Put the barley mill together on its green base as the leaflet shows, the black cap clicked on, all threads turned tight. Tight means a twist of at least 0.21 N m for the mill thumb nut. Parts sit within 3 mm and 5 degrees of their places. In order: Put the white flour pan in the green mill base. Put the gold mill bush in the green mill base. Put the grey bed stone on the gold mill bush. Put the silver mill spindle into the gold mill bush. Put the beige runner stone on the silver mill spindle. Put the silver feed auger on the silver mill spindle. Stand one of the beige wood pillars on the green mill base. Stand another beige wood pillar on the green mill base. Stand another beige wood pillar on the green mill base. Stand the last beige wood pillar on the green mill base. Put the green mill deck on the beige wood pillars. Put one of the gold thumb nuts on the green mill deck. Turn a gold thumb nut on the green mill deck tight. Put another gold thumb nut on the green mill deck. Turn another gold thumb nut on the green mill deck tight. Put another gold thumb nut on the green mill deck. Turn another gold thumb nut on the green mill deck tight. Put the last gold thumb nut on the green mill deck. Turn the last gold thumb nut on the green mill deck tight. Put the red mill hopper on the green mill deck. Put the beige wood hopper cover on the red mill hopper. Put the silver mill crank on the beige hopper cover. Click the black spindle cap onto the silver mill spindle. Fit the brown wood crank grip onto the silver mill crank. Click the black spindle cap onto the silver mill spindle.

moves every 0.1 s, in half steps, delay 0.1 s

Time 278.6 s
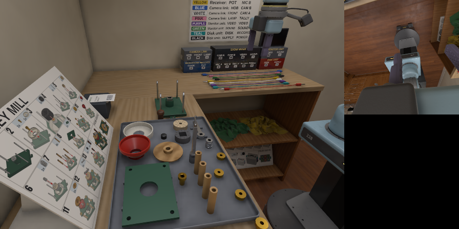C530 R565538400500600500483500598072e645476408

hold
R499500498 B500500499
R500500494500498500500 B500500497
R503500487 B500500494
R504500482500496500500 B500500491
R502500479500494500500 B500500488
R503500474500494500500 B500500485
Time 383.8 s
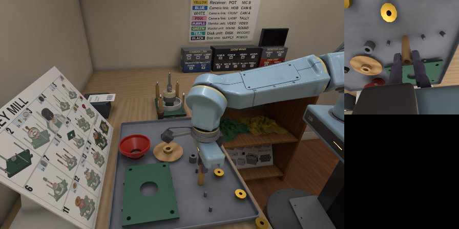C530 R519599349501600499520499402018e598533355

R500500500501500502496
hold
hold
R500490500
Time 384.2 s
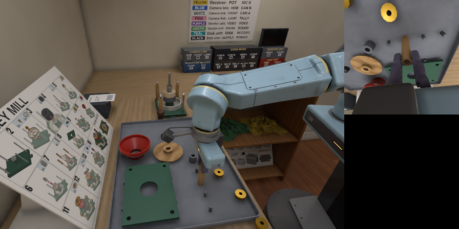C530 R519599349500600500520500402017e598533355

R500476500
R499454503
R498440513
R496442539
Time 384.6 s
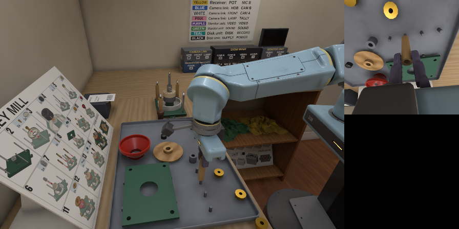C530 R519592350500600500520500402017e599530356

R494458567501500497500
R491468592
R490472606
R490472611
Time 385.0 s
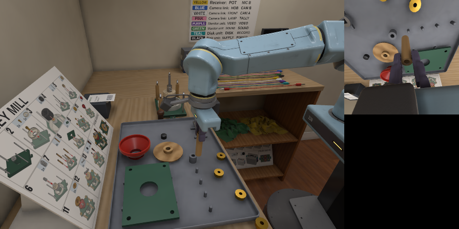C530 R517584362501600500520500402017e598522361

R490472611
R490474611
R489474609e480484550
R490472611
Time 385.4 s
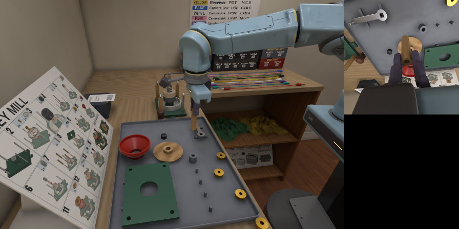C530 R515577389501600500521499402017e594516372

R489472609
R490472611
R489474609
R489472609
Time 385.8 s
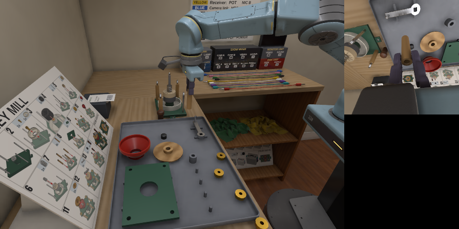C530 R513571413501600500520499402017e589513385

R490472613
R490474606
R492478596
R493494579
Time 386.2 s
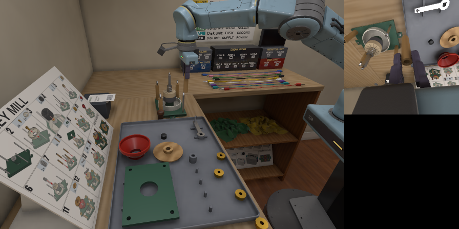C530 R510565436501600500520499402017e585512402

R496512555
R497524527
R499526510
hold
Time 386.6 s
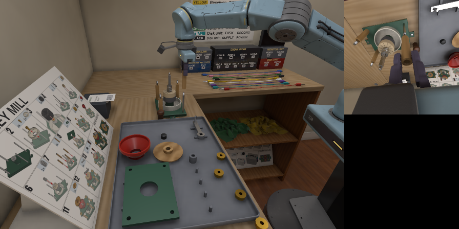C530 R509568447501600500521499402017e583515412

hold
R500500500
hold
hold
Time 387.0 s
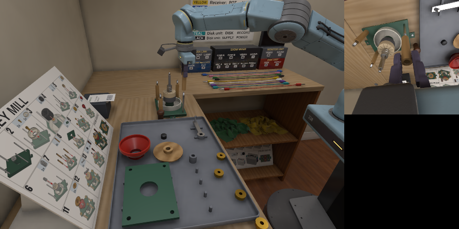C530 R509569447501600500520500402017e582516411

hold
R500504500
R499510498
R499512498
R500512500
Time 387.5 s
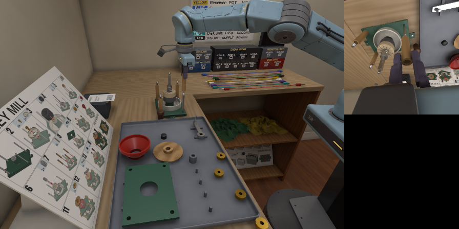C530 R509571446501600500520500402017e582516411

R500510500
R500510500
hold
hold
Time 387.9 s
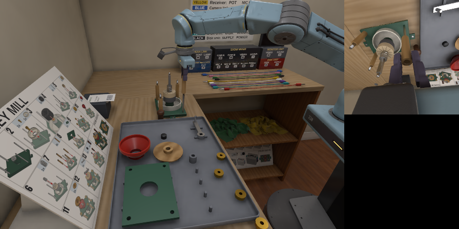C530 R509573446501600500520500402017e582517411

hold
R500512500
R500528500
R500546500
